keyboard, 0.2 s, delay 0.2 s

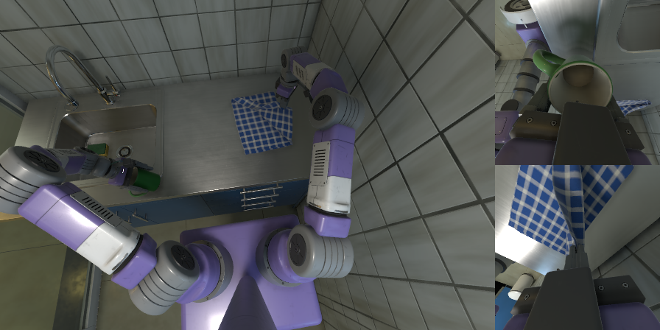R 153 730 605, 0 100 0, 53 0 85, 2. L -396 801 296, 51 86 4, 10 -10 99, 79. Camera 884, 0 91 41, 100 0 0

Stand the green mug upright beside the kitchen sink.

L> a8 s1 i4 e4 j8 x9
